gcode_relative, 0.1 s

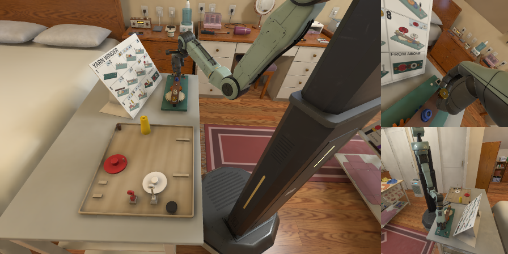R 672 110 78, 0 -1 -100, 99 -17 0, 33, tips 20 30 149, 31 82 150, 8 82 150, -13 49 79. Base. Camera -282 526 630, 62 -35 -70, -45 -89 5

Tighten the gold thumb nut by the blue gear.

G91 G1 X-0.5 Y-0.3 Z0.0 A0.0 B0.1 C7.2 S33.0
